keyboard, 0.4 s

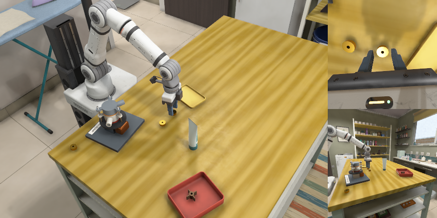R -33 992 1006, 0 100 0, 40 0 92, 40. Camera 1025, -5 70 71, 100 7 0

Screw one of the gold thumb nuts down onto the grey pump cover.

> f12
